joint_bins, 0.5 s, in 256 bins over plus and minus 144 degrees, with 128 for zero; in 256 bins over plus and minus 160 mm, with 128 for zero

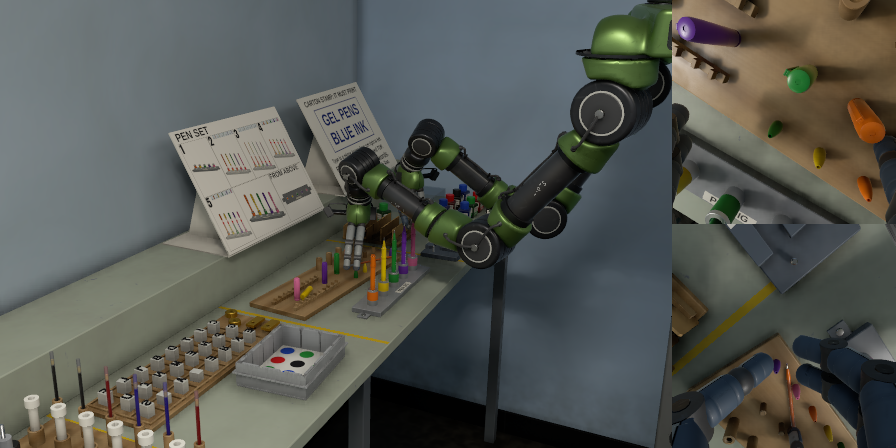R joints -21 25 104 -31 -102 -139, 586 -82 952, -3 2 -100, -83 55 3, 14, tips 0 -16 146, 12 15 147, -12 16 147. L joints -10 32 84 22 -100 124, 647 117 900, -3 25 -97, 32 -92 -24, 126, tips 0 75 146, 12 -74 147, -12 -74 147. Torso joints 575. Base. Camera -95 1711 1545, 42 -85 -30, -90 -44 0

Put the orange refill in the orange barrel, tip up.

128 128 128 128 128 128 29 128 128 128 128 128 128 128 128 128 127 127 129 128 128 129 255 128 128 128 128 128 128 128 128 128 128 128 128 128
